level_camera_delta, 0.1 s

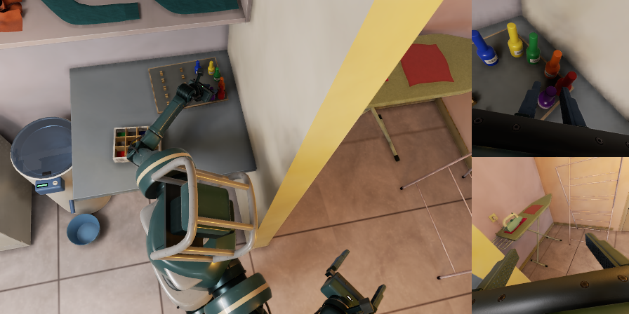R 387 949 123, 65 33 68, 71 5 -71, 110. L -23 1352 955, 46 67 58, 78 0 -62, 32. Base. Camera 1433, 6 91 42, 100 -6 0

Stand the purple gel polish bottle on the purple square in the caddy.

R500500500 L500500500500500500480 B500500500
